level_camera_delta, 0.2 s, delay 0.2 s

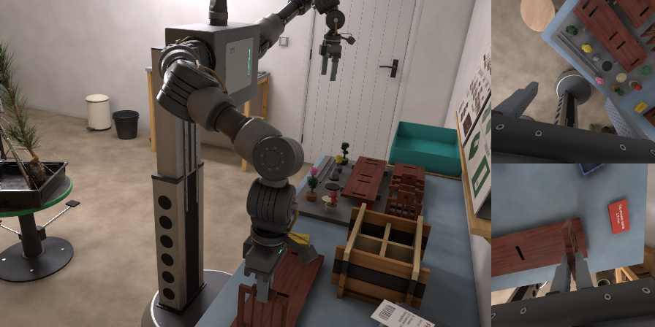R 60 555 632, 0 100 0, -40 0 -91, 9. L 342 309 1615, 0 100 0, 11 0 -99, 110. Base. Camera 732, 2 40 92, 100 -4 0

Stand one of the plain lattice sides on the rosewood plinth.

R496505503500500500491 L500500501 B500500500
